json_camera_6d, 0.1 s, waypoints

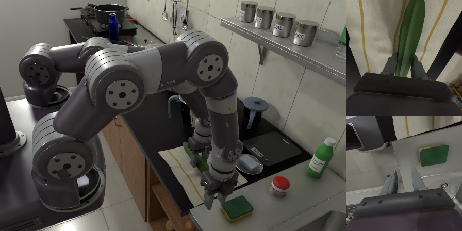R 126 260 816, -5 82 57, 90 -21 39, 38. L 101 183 1068, -7 82 56, -89 20 -41, 39. Base. Camera 789, 6 -82 -57
{"right": {"position": [0.126, 0.260, 0.816], "rotation": [-0.441, -0.529, 0.725, 0.896, -0.212, 0.390], "gripper": 0.038}, "left": {"position": [0.101, 0.183, 1.068], "rotation": [0.446, 0.532, -0.720, -0.892, 0.198, -0.406], "gripper": 0.039}, "base": [0.000, 0.000, 0.000]}

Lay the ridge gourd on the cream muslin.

{"right": {"position": [0.125, 0.260, 0.816], "rotation": [-0.452, -0.526, 0.721, 0.891, -0.218, 0.399], "gripper": 0.038}, "left": {"position": [0.108, 0.202, 1.081], "rotation": [0.448, 0.531, -0.719, -0.892, 0.208, -0.402], "gripper": 0.033}, "base": [0.000, -0.001, 0.000]}
